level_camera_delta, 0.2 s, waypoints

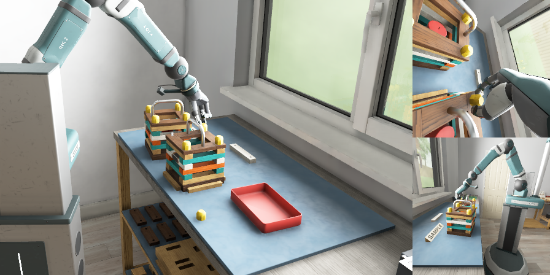R 6 537 1407, 23 94 -26, 49 12 86, 13, tips 13 26 124, 24 65 125, 6 43 71. Base. Camera 714, 1 38 92, 100 -3 0

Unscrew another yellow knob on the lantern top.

R500500501500500500501t501500499i499502500m500500500 B500500500
